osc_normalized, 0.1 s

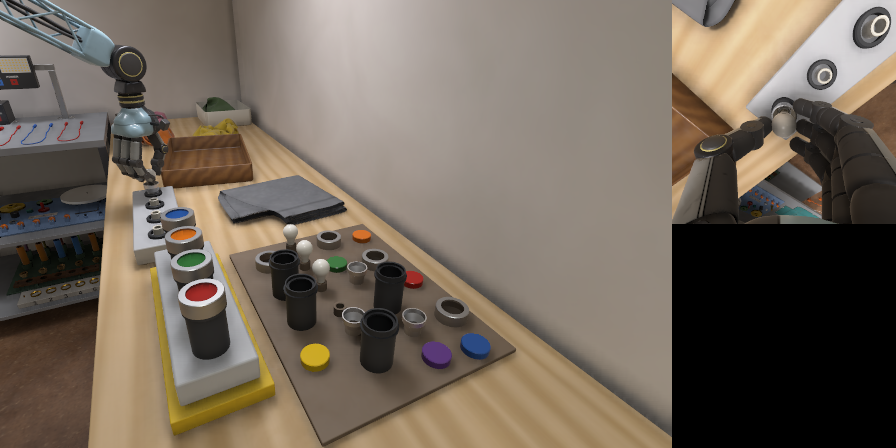R 809 70 915, 1 0 -100, -96 27 -1, 30, tips 0 -27 176, 30 20 177, 0 26 178, -30 20 177. Camera -123 -554 1279, 88 9 -46, 11 -99 2

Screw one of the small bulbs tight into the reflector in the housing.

[0.000, 0.000, 0.000, 0.006, -0.004, -0.254, 0.80, 0.000, 0.000, 0.000, 0.000, 0.000, 0.000, 0.000, 0.000, 0.000, 0.000, 0.000, 0.000]
